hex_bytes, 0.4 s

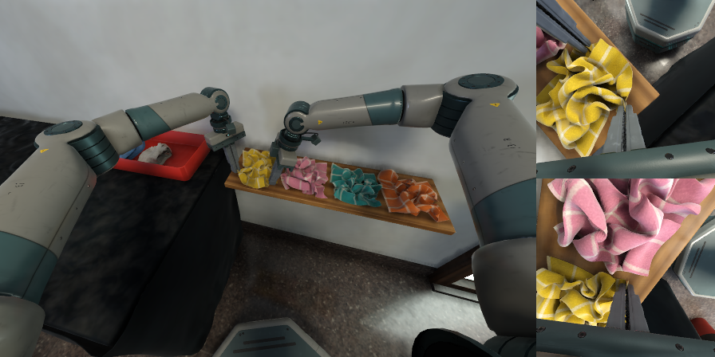R 16 508 481, -26 97 2, 6 4 -100, 3. L -125 509 546, 14 98 -11, -76 4 -65, 3. Base. Head -6 46. Camera 524, 0 72 70, 100 0 0

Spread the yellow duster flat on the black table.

7B87D272E800800800FFF82880171F8447FE759FFF800800800800800
